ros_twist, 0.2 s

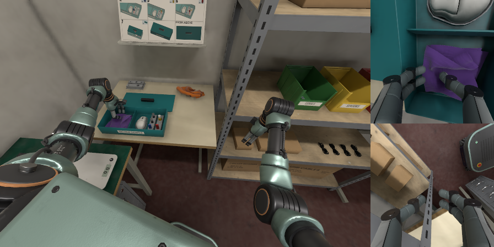R 616 -107 894, 8 13 -99, -93 36 -2, 26, tips 0 -22 145, 12 21 147, -12 21 146. L 546 624 848, 16 4 -99, -94 -30 -16, 26, tips 0 22 146, 12 -21 147, -12 -21 146. Base. Head 22 50. Camera 126 31 1490, 59 24 -77, 37 -93 0

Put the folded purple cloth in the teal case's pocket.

right_twist: {linear: {x: 0.000, y: 0.000, z: 0.000}, angular: {x: 0.00, y: 0.00, z: 0.00}}
right_gripper: {position: 0.026}
right_thumb: {thumb_x: 0.000, thumb_y: 0.000, thumb_z: 0.000}
right_index: {index_x: 0.000, index_y: 0.000, index_z: 0.000}
right_middle: {middle_x: 0.000, middle_y: 0.000, middle_z: 0.000}
left_twist: {linear: {x: 0.040, y: 0.012, z: 0.056}, angular: {x: 0.10, y: -0.36, z: 0.00}}
left_gripper: {position: 0.026}
left_thumb: {thumb_x: 0.000, thumb_y: 0.000, thumb_z: 0.000}
left_index: {index_x: 0.000, index_y: 0.000, index_z: 0.000}
left_middle: {middle_x: 0.000, middle_y: 0.000, middle_z: 0.000}
cmd_vel: {linear: {x: 0.000, y: 0.000}, angular: {z: 0.00}}
head: {pan: 0.00, tilt: 0.00}
